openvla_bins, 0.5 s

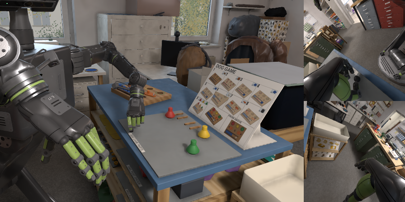R -141 114 435, -4 93 36, 97 13 -22, 96, tips 15 -12 123, 21 106 124, 4 106 125, -13 107 122, -28 104 102. L -89 123 1071, -4 93 36, 2 -36 93, 15, tips 17 -26 107, 18 -68 108, 6 -43 74, -10 -40 66, -22 -40 59. Base. Camera 526, 4 -93 -36

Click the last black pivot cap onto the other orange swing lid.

128 128 128 128 128 128 255 128 128 128 128 128 128 128 128 128 128 128 128 128 128 128 128 139 131 128 128 128 38 128 128 128 128 128 128 128 128 128 128 128 128 128 128 128 128 128 128
